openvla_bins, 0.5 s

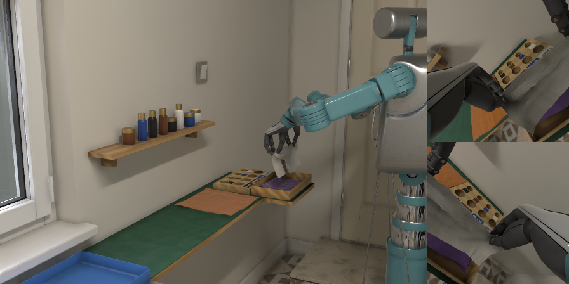R 344 8 2290, 1 98 22, -90 -8 43, 0, tips 15 39 125, 22 52 126, 4 50 126. L 251 42 2131, 0 98 21, 85 11 -51, 0, tips 15 -36 124, 21 -50 125, 4 -50 125. Base. Camera 678, -1 -98 -21

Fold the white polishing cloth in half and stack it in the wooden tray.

148 147 122 126 127 122 0 128 128 128 128 128 128 128 128 128 150 147 122 126 127 122 0 128 128 128 128 128 128 128 128 128 128 128 128
